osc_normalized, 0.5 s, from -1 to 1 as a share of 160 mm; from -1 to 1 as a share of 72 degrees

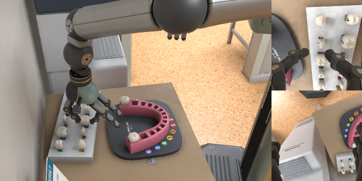R 336 -1 271, 0 0 -100, 0 100 0, 126, tips 0 -75 145, 23 74 147, 0 74 147, -23 74 147. L 591 345 114, 1 0 -100, 100 2 1, 26, tips 0 23 145, 23 -102 129, 0 -21 147, -23 -102 129. Camera 364 1017 790, 9 -77 -63, -99 -12 2

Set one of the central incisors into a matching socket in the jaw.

[0.000, 0.000, 0.000, 0.000, 0.000, 0.000, -1.00, 0.000, 0.000, 0.000, 0.000, 0.000, 0.000, 0.000, 0.000, 0.000, 0.000, 0.000, 0.000, 0.060, -0.028, -0.107, 0.000, 0.000, 0.000, 0.58, 0.000, 0.000, 0.000, 0.000, 0.000, 0.000, 0.000, 0.000, 0.000, 0.000, 0.000, 0.000]
